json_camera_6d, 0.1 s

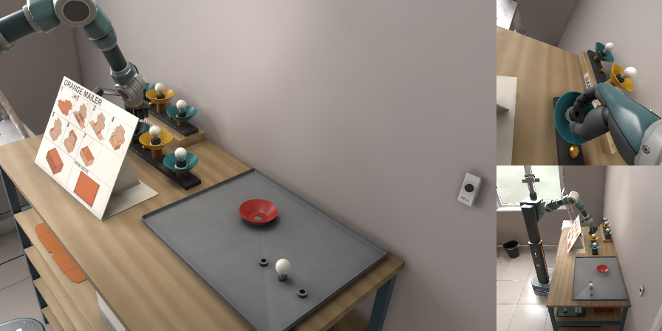R -396 -128 1564, -5 86 51, -13 -51 85, 29, tips 15 24 124, 24 67 126, 6 69 126, -10 43 56, -22 42 51. Base. Camera 787, 3 -86 -52
{"arm": {"position": [-0.396, -0.128, 1.564], "rotation": [-0.990, 0.026, -0.137, -0.131, -0.514, 0.848], "gripper": 0.029, "thumb": [0.015, 0.024, 0.124], "index": [0.024, 0.067, 0.126], "middle": [0.006, 0.069, 0.126], "ring": [-0.010, 0.043, 0.056], "little": [-0.022, 0.042, 0.051]}, "base": [0.000, 0.000, 0.000]}

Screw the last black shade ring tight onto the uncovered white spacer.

{"arm": {"position": [-0.395, -0.128, 1.564], "rotation": [-0.990, 0.030, -0.138, -0.133, -0.513, 0.848], "gripper": 0.040, "thumb": [0.015, 0.020, 0.124], "index": [0.024, 0.076, 0.125], "middle": [0.006, 0.075, 0.125], "ring": [-0.010, 0.041, 0.060], "little": [-0.022, 0.040, 0.054]}, "base": [0.000, 0.000, 0.000]}
